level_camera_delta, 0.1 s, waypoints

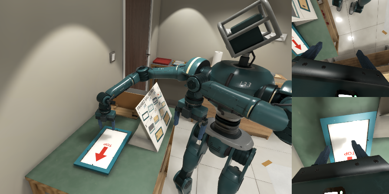R -199 659 863, 3 100 9, 99 -2 -16, 69. L 200 434 581, 0 100 0, 68 0 -74, 110. Base. Camera 744, 3 45 89, 100 -6 0

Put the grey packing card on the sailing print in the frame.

R506480550502482501460 L500500500 B500500500
